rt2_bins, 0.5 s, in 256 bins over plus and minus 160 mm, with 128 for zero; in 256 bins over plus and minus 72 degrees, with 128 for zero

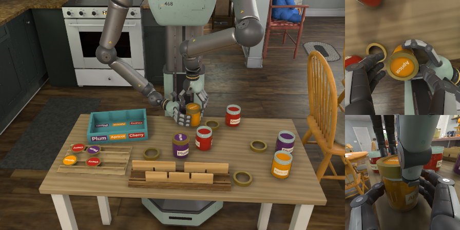R 241 60 843, 52 85 -8, 85 -53 0, 64, tips 0 -43 145, 23 38 146, 0 38 146, -23 39 146. L 239 61 902, 0 4 -100, -26 -96 -4, 81, tips 0 49 145, 23 -48 147, 0 -50 147, -23 -47 146. Base. Camera 1536 79 1703, -83 -8 -55, -8 100 -2

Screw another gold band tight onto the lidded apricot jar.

0 128 128 128 128 128 128 155 128 128 128 128 128 128 128 128 128 128 128 128 129 128 128 128 128 228 94 128 128 128 128 128 128 128 128 128 128 128 128 128 128 128
